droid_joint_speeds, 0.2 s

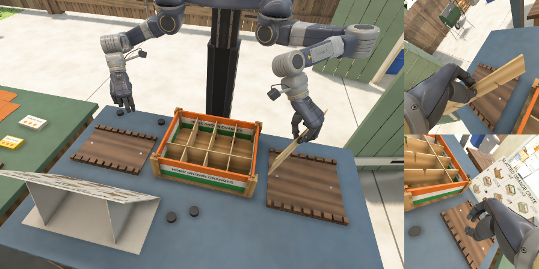R joints 86 63 -77 116 74 -76 -6, 420 -282 173, 0 0 -100, 87 50 0, 17, tips 15 31 124, 23 63 125, 7 63 125, -10 40 66, -21 39 59. L joints 62 98 -88 106 61 -97 101, 482 350 227, 1 1 -100, -52 -85 -2, 0, tips 15 -40 124, 23 -53 125, 7 -54 125, -10 -43 56, -22 -42 51. Torso joints 578. Base. Camera 1024 159 749, -67 -16 -73, -24 97 1

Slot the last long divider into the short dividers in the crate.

[-0.01, 0.01, 0.02, 0.00, 0.01, -0.01, 0.01, 0.83, 0.000, 0.000, 0.000, 0.000, 0.000, 0.000, 0.000, 0.000, 0.000, 0.000, 0.000, 0.000, 0.000, 0.000, 0.000, -0.24, 0.03, 0.06, 0.47, 0.03, -0.01, 0.04, 1.00, 0.000, 0.000, 0.000, 0.000, 0.000, 0.000, 0.000, 0.000, 0.000, 0.000, 0.000, 0.000, 0.000, 0.000, 0.000, -0.006, 0.000, 0.000, 0.00]
